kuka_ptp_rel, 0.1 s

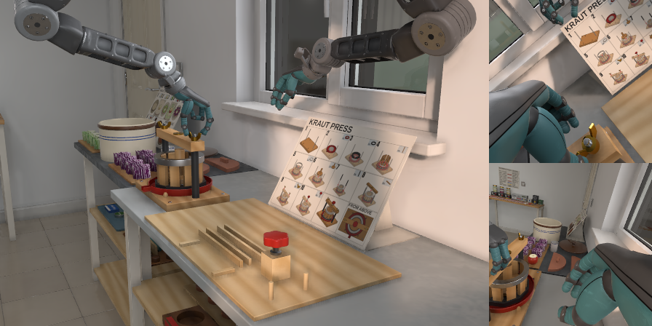R joints 0 41 -39 113 41 -32 17, 399 -67 312, -3 45 -89, 87 45 20, 20, tips 15 29 124, 23 64 125, 6 64 126, -10 40 66. L joints 2 50 -45 108 46 -37 -16, 368 174 230, 1 1 -100, -58 82 0, 40, tips 15 -12 125, 24 -67 126, 7 -67 125, -10 -40 66. Torso joints 762. Base. Camera -1045 -234 466, 96 18 -22, 18 -98 0

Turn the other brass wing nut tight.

R: PTP_REL {A1 0.07, A2 -0.01, A3 0.00, A4 -0.03, A5 0.04, A6 -0.01, A7 -0.02}
L: PTP_REL {A1 0.12, A2 0.51, A3 -0.29, A4 0.16, A5 0.79, A6 0.19, A7 -0.82}
L: GRIP(10.5)
L: SET_thumb({thumb_x 0.9, thumb_y -13.2, thumb_z -4.0})
L: SET_index({index_x -0.6, index_y 6.6, index_z -1.6})
L: SET_middle({middle_x -0.1, middle_y 6.0, middle_z -2.1})
L: SET_ring({ring_x 0.0, ring_y 0.0, ring_z -1.0})
